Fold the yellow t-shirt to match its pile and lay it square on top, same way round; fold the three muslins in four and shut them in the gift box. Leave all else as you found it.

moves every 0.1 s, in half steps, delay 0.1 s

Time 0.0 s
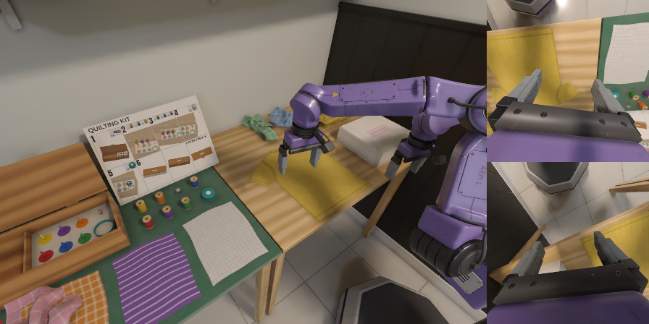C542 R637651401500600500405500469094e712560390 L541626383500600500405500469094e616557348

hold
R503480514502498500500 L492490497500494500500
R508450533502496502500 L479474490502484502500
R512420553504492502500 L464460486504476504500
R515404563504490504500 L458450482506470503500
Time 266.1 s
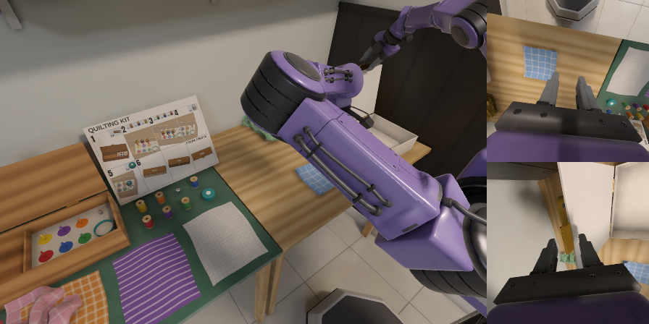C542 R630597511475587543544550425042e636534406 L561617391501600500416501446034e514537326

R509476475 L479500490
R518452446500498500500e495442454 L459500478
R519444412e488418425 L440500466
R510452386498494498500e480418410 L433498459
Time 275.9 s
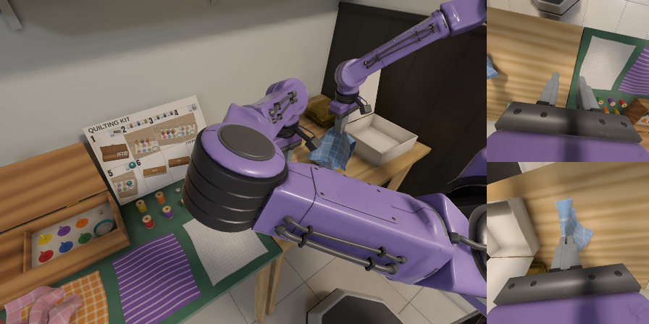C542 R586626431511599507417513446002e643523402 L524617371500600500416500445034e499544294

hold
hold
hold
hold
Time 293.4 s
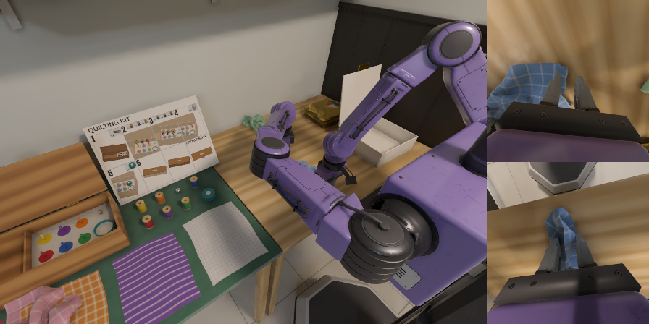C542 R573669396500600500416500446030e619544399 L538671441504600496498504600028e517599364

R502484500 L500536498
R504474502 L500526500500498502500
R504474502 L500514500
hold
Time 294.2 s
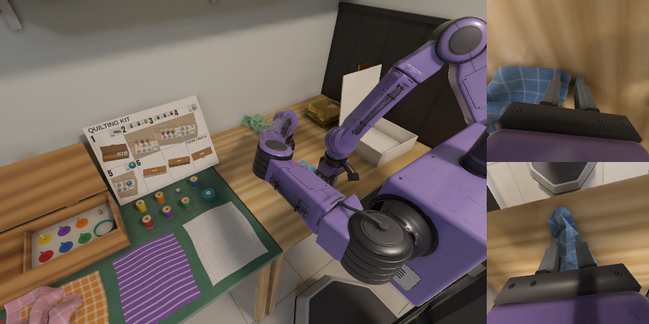C542 R573665396500600500416500446030e622542399 L538678441500600495491505599028e518602365

L500504498498500500494
L501504494
L501504492500500500494
hold
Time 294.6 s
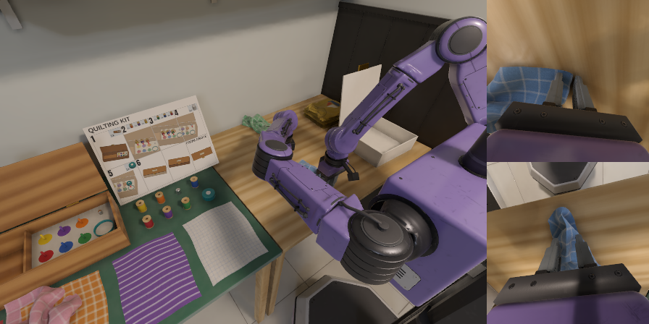C542 R573665396500600500416500446030e623542399 L538678440500600495491505599016e518602365

L501504490500502500494
L501504490
L499504494498502500497
L500504496
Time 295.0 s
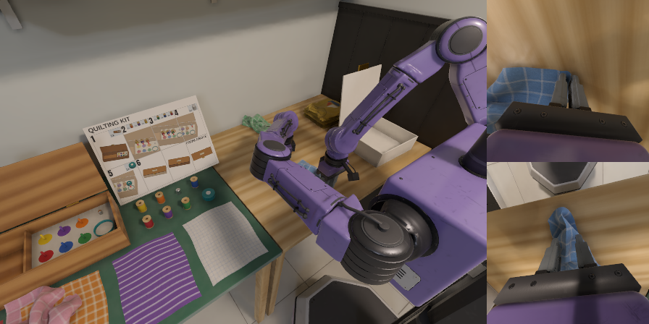C542 R573665396500600500416500446030e623542399 L539678439500600495491505599005e517601364

L500504498498500498497
hold
hold
L500504498500500500500
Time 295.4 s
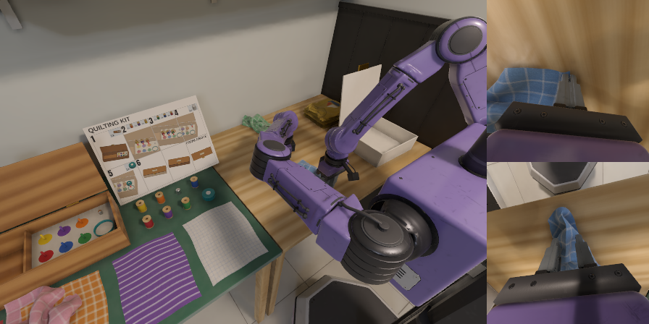C542 R573665396500600500416500446030e623542399 L539678439501600495491505599001e517601364

hold
L500504498500500500504
hold
R503488508502492500500 L496500498500498500500
R509464523502480502500 L492492497502494500500
R514444539504468504500 L485484494504488502500
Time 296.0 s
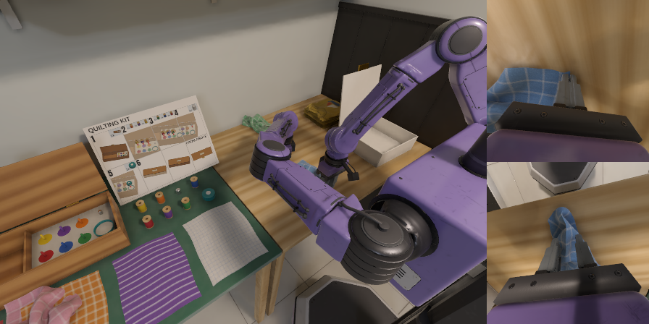C542 R573665396500600500416500445030e623542399 L539678439501600495491505599001e516601364

R517436550504462504500e576480538 L481476492504486502500
R520446552504458504500 L481474490504484502500
R516462557504456504500 L479474488504484500500
R514476559502454504500 L479478488504484500500e472488479
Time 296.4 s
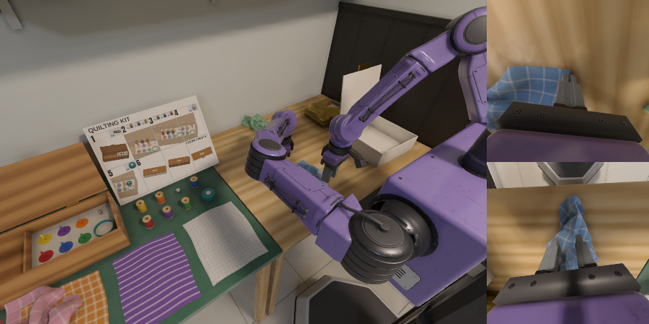C542 R576656403498600502428499431030e633539404 L536675438500600497484503599001e513599361

R515486561502452504500 L477482488504484500500
R513490563502452504500 L477484488504484502500
R513492563502450504500 L476486486502484502500
R511492565502450504500 L476488484502486500500
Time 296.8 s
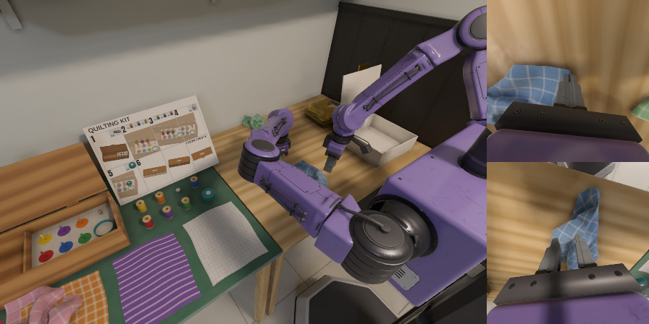C542 R578653412495600502448499415030e642541411 L532672436500600499476501597001e509597358

R511494565502450504500 L474490483500486500500
R509496565502452504500 L474490481500486500500
R505496566502452504500 L474492479498486500500
R501498562502450504500e539544546 L473492477500486500500
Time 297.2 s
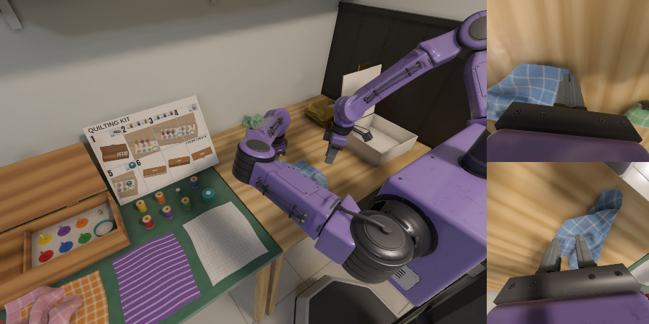C542 R579652422492600501473499404030e650546419 L529670433500600500468500595001e506594355

R494498561502450504500e533546545 L471492477500486500500
R490500559502450504500 L471492477500486500500
R486504556502452502500 L471494475500484500500
R480510554500452502500 L471496473500484500500e477498474
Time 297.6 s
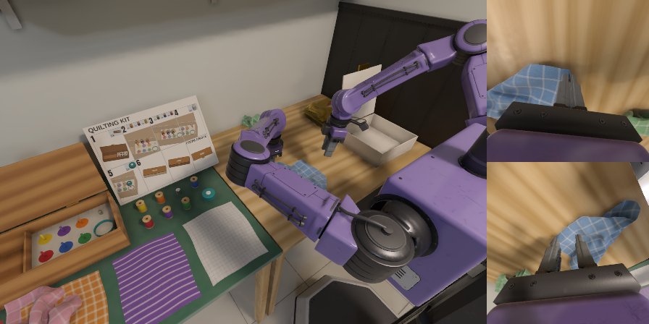C542 R579651432490599500500500400030e656552426 L524669430500600500461500592001e502592351

R475516551500452500500 L469496471500484500500
R469522550500452500500 L469496471498486500500
R465528548500452500500 L469496471498486500500
R461534546500452500500 L469496469498486500500
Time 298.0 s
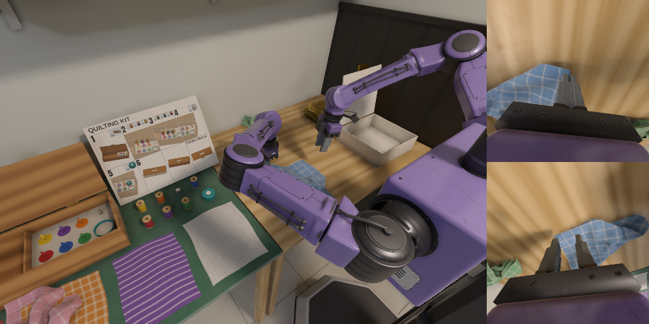C542 R576653440490599497526500403030e655560431 L520668426500600500453500588001e499592347

R457538545500452502500 L467496469500486500500
R462534536502460502500 L473498473500488500500
R472522523502474502500
R487510511
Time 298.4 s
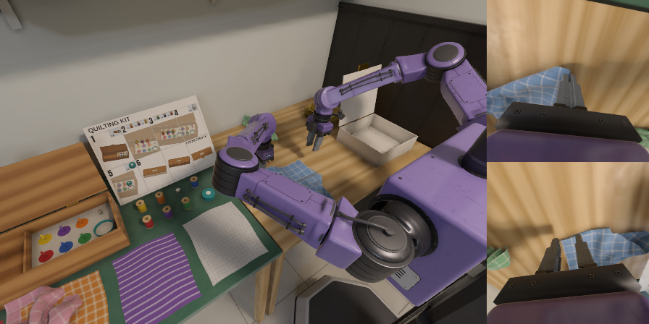C542 R569659448491599494550499413030e649569435 L515668421500600500447500585001e495590342

hold
hold
hold
R492500497 L491480493
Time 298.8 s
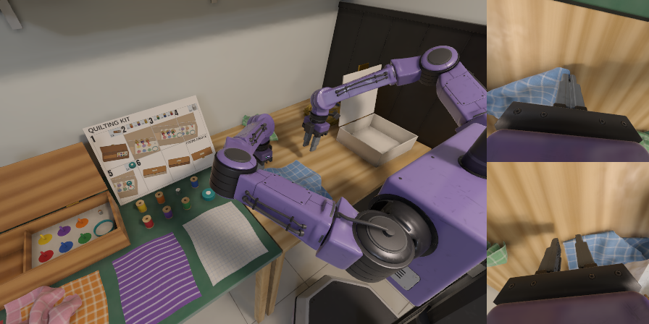C542 R568660449491599494555500416030e647570435 L514668420500600500446500584001e495590341

R483500494 L483460488e487488475
R477502490 L476440482
R475502489e478508498 L476434482
R475502489e480508498 L474432485
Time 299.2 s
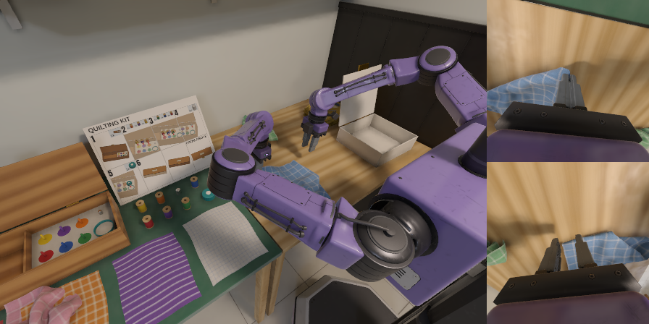C542 R566660448491599494554500416030e645570435 L512663418500600500446500584001e493588339

R475502491e480510498 L476432486
R475502491 L477432488
R475502491 L477430488
R475502489 L477430490
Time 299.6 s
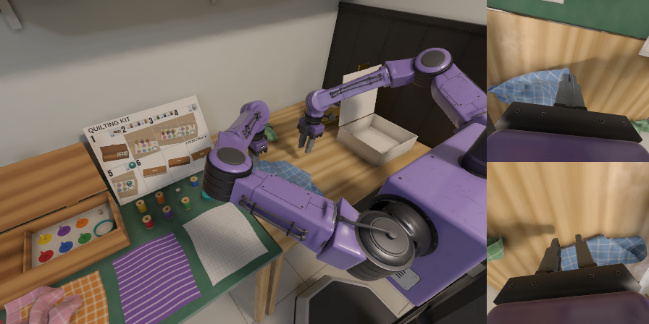C542 R562661447491599494554500416030e642572435 L508652416500600500446500584001e492584335

R475502489 L477430490
R475502489 L479430490
R477502490 L479432492
R483502492 L485450494
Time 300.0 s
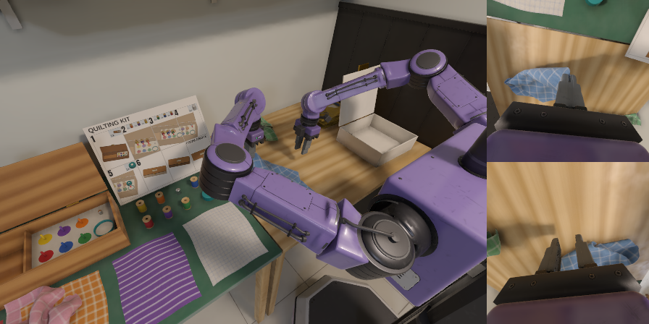C542 R558661445491599494554500416030e638572434 L504641415500600500446500584001e492579332

hold
hold
hold
hold
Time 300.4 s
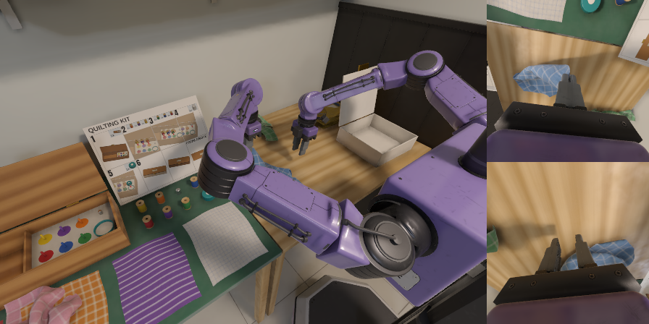C542 R556661444491599494554500416030e636573433 L502635414500600500446500584001e492576331

R500500500
hold
R504498500498500500514 L502494500502500498500
R520488496495500507500 L509468493503500494500e495498487
R539476492490500515500 L517438486507502489500
R555466488486500522500 L526414479509502487500
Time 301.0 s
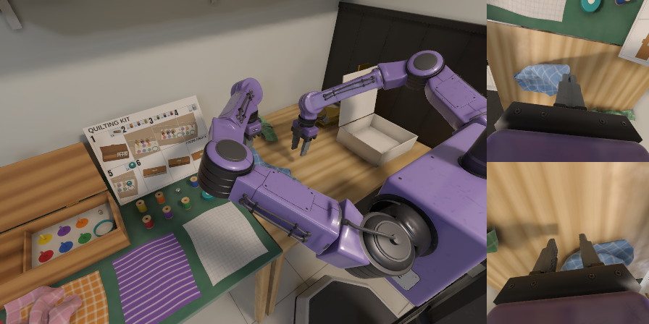C542 R556661444491599494554500416044e637573434 L503634414501600500446500584001e492576330

R563460485484500524500 L532404477508504485500
R561460483484500524500 L534402476508504485500
R555460484484500524500 L534404476508504485500e498476466
R546462483484500524500 L534406476510504483500
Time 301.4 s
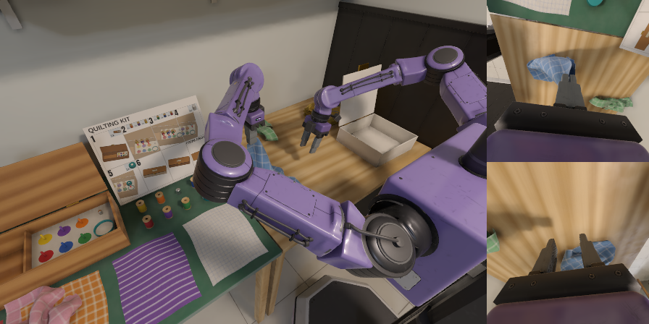C542 R565655442479597486554500416044e653571436 L507620410508600505447500585001e491572325

R540462482483500526500 L536408476510504483500
R534462478481500528500e595530500 L540410478510506483500
R528462477479500530500e590540498 L544410479508506483500
R524462477479500530500 L546412481508506483500
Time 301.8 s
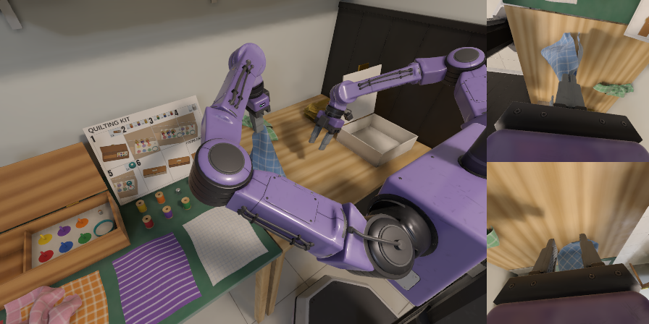C542 R572650439465591478554501416044e669573437 L512606407517598510449500586001e491568320

R522462478479500532500 L548414481508506481500
R520462478479500532500 L550416481510508481500
R520462476478498535500 L552418480510508481500
R518462476478498535500 L554422482510508481500
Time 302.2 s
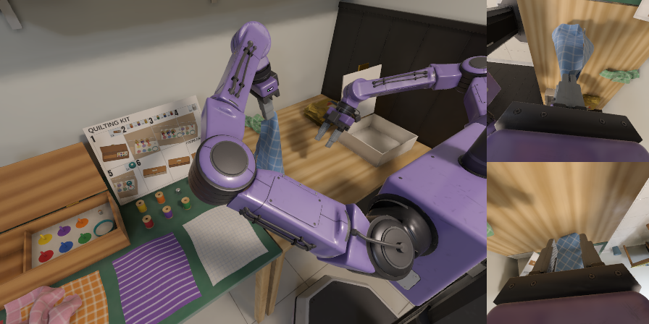C542 R575643436450581469554501416044e682579436 L520592404526595514452500588001e492564317

R516462478478500535500 L557424484510508481500e505488493
R514462478477500533500 L559428486510508479500
R512462479477500533500 L561428485510508479500
R510462477477500533500 L563432485510508479500
